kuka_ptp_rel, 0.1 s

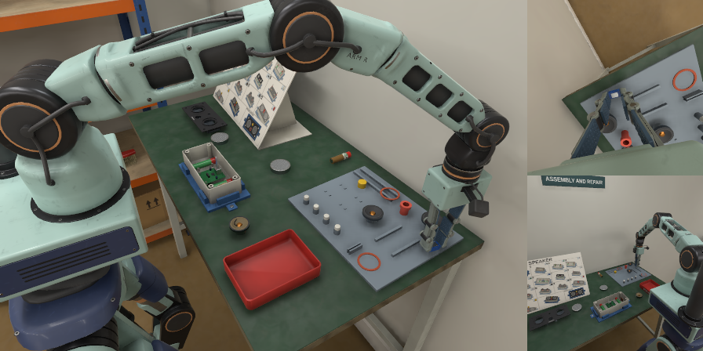R joints 19 71 3 55 -3 54 81, 653 -200 35, 0 0 -100, -99 14 0, 23. Torso joints 413. Base. Camera 119 -537 635, 31 72 -62, 91 -42 -3

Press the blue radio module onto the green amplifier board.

GRIP(0.0)
